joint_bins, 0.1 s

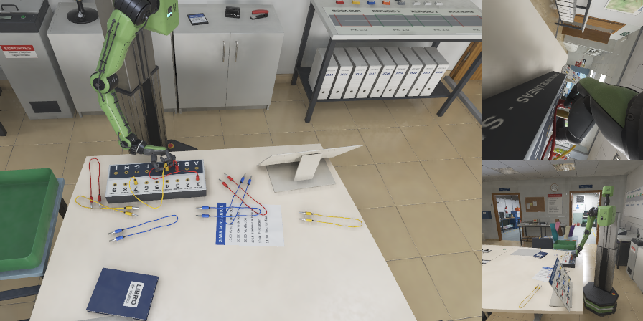R joints -27 20 53 49 -54, 265 -362 76, 76 -52 -38, 59 81 7, 15, tips 18 26 107, 17 70 108, 6 43 74, -10 41 66. Torso joints 909. Base. Camera 850 -1178 1358, -18 61 -77, 92 37 8

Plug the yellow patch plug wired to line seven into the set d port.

115 131 147 123 129 37 128 128 128 129 126 128 128 128 128 128 128 128 128 128 128 128
